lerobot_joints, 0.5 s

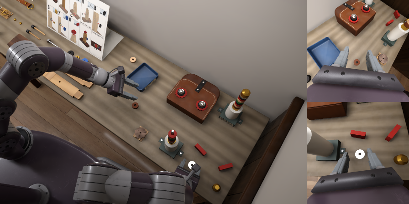R joints 70 20 57 102 110 43 1, 301 -434 51, 68 -1 -73, -1 -100 1, 55. L joints -19 30 27 99 108 35 31, 475 -83 137, 28 -67 -69, -92 -38 0, 53. Torso joints 760. Base. Camera 99 -408 1104, 35 22 -91, 45 -89 -4
{"right_j1.pos": 69.8, "right_j2.pos": 19.8, "right_j3.pos": 56.8, "right_j4.pos": 102.3, "right_j5.pos": 110.3, "right_j6.pos": 42.5, "right_j7.pos": 0.9, "right_grip.pos": 59, "left_j1.pos": -18.9, "left_j2.pos": 30.4, "left_j3.pos": 27.1, "left_j4.pos": 99.3, "left_j5.pos": 107.5, "left_j6.pos": 34.8, "left_j7.pos": 31.1, "left_grip.pos": 56, "t1.pos": 760.4, "forward.pos": 0.0, "left.pos": 0.0, "turn_left.pos": 0.0}

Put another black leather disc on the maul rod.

{"right_j1.pos": 69.8, "right_j2.pos": 19.9, "right_j3.pos": 56.8, "right_j4.pos": 102.2, "right_j5.pos": 110.3, "right_j6.pos": 42.5, "right_j7.pos": 1.0, "right_grip.pos": 59, "left_j1.pos": -6.5, "left_j2.pos": 37.3, "left_j3.pos": 29.6, "left_j4.pos": 92.0, "left_j5.pos": 112.1, "left_j6.pos": 33.9, "left_j7.pos": 27.4, "left_grip.pos": 56, "t1.pos": 760.4, "forward.pos": 0.0, "left.pos": 0.0, "turn_left.pos": 0.0}
